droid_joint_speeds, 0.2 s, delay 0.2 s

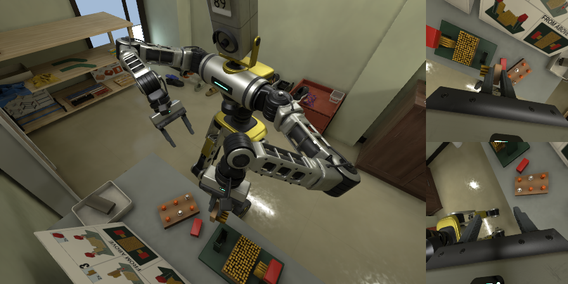R joints 106 26 -92 107 -60 62 -7, 349 55 246, -15 52 -84, 98 -5 -21, 70. L joints 83 69 -61 112 -95 101 65, 435 328 239, 26 2 -97, 40 -91 9, 15. Torso joints 406. Base. Camera 611 479 754, -48 -49 -73, -74 67 4

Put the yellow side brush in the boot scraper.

[-0.01, -0.01, 0.01, -0.02, 0.01, 0.01, -0.01, 0.36, -0.20, 0.35, -0.06, 0.30, -0.35, -0.46, -0.35, 1.00, 0.000, 0.000, 0.000, 0.00]
